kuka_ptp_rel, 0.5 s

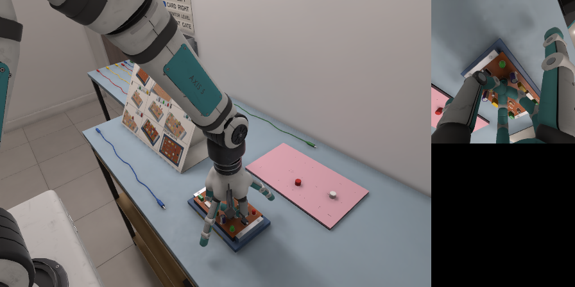R joints -3 22 127 0 31 -83, 471 22 853, 0 0 -100, 7 100 0, 0, tips 0 -5 131, 101 -33 139, 7 6 133, -5 6 134, -102 -33 138. Torso joints 653. Base. Camera 195 -317 1403, 47 64 -61, 77 -63 -7

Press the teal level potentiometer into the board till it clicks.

PTP_REL {A1 -0.01, A2 -3.47, A3 0.07, A4 0.01, A5 3.40, A6 0.00}
GRIP(2.0)
SET_thumb({thumb_x 0.0, thumb_y -8.5, thumb_z 1.3})
SET_index({index_x 8.1, index_y -2.7, index_z -6.1})
SET_middle({middle_x 4.4, middle_y 5.9, middle_z 1.3})
SET_ring({ring_x -5.5, ring_y 7.1, ring_z 0.8})
SET_little({little_x -5.6, little_y -1.6, little_z -4.4})
